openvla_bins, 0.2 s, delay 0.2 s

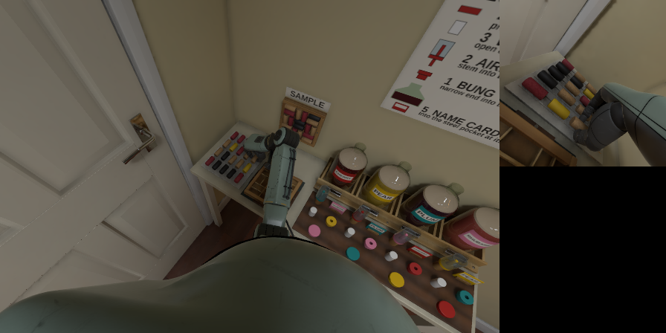R 24 -40 970, 5 43 90, -83 -49 27, 6, tips 19 38 148, 21 75 150, 8 52 85, -13 48 76. Base. Head 21 55. Camera 802, 0 -57 -82

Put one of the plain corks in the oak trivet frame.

139 129 110 123 135 123 0 128 128 128 128 128 128 128 128 125 128 129 126 128 128 128 128 128
